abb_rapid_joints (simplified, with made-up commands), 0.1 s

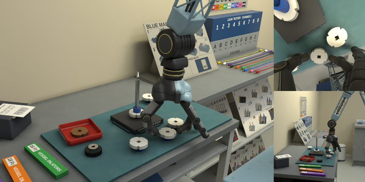R joints -1 20 2 136 4 25 119, 492 35 37, -2 4 -100, -50 -86 -3, 57, tips 0 -42 165, 30 106 170, 0 38 165, -30 110 169. Torso joints 502. Camera -60 639 505, 70 -60 -38, -65 -76 2
MoveAbsJ [-1.4,19.9,1.8,136.1,4.4,25.0,119.4], v10, fine, tool0;
g_MoveTo 57.0;
Set_thumb [0.0,-42.2,164.7];
Set_index [30.3,105.7,170.4];
Set_middle [0.0,38.1,164.6];
Set_ring [-30.3,109.6,169.2];
Set_torso [501.7];

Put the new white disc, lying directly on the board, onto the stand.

MoveAbsJ [3.0,21.1,4.1,131.4,7.8,35.5,114.7], v200, fine, tool0;
g_MoveTo 59.7;
Set_thumb [0.0,-43.0,167.2];
Set_index [30.3,117.7,163.4];
Set_middle [0.0,40.5,169.6];
Set_ring [-30.3,117.6,163.2];
